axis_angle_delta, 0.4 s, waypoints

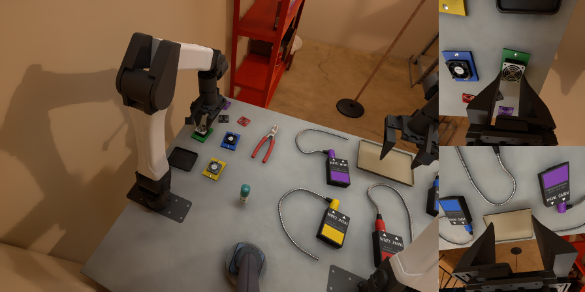R 398 -295 119, -4 -2 -100, -1 100 -2, 75. L 349 293 41, -2 0 -100, 12 99 -1, 39. Camera -94 30 635, 53 24 -81, 41 -91 0

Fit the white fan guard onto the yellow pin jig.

right position: 0.0 0.0 0.0
left position: -0.6 -1.1 1.1; rotation: -0.12 -0.82 0.56 1.4; gripper: 3.5
